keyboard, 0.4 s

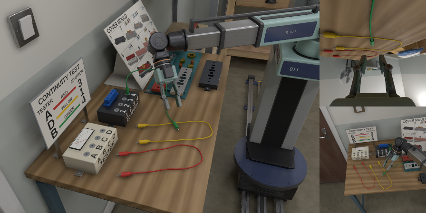R 43 578 755, 24 74 -63, 93 0 36, 34. Base. Camera 661, 0 61 79, 100 1 0

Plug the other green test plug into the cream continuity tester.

> f7 s2
